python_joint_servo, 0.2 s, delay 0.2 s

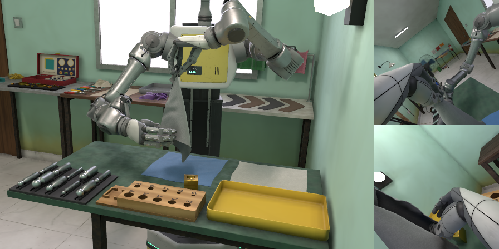R joints 23 35 -15 102 93 -37 41, 681 -136 959, -3 100 -8, 100 3 0, 24, tips 15 30 134, 25 71 135, 7 70 135, -11 71 132. L joints 80 23 -35 73 117 -80 -46, 625 -121 1147, -17 -39 -91, 36 83 -42, 0, tips 17 -41 135, 25 -50 134, 7 -53 137, -11 -52 132. Torso joints 698. Base. Camera 1780 -116 1303, -96 3 -28, 2 100 2
right.servo_j([0.401, 0.617, -0.260, 1.778, 1.617, -0.641, 0.723])
right.gripper.move(0.024)
right.move_thumb(0.015, 0.030, 0.134)
right.move_index(0.025, 0.071, 0.135)
right.move_middle(0.007, 0.070, 0.135)
right.move_ring(-0.011, 0.071, 0.132)
left.servo_j([1.392, 0.394, -0.616, 1.281, 2.047, -1.401, -0.809])
left.gripper.move(0.000)
left.move_thumb(0.017, -0.041, 0.135)
left.move_index(0.025, -0.050, 0.134)
left.move_middle(0.007, -0.053, 0.137)
left.move_ring(-0.011, -0.052, 0.132)
torso.move(0.698)
base.move(0.000, 0.000, 0.000)

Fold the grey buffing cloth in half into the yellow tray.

right.servo_j([0.385, 0.642, -0.251, 1.783, 1.659, -0.642, 0.696])
right.gripper.move(0.013)
right.move_thumb(0.016, 0.035, 0.134)
right.move_index(0.025, 0.063, 0.135)
right.move_middle(0.007, 0.063, 0.135)
right.move_ring(-0.011, 0.063, 0.132)
left.move_thumb(0.019, -0.057, 0.131)
left.move_index(0.023, -0.045, 0.132)
left.move_middle(0.006, -0.047, 0.134)
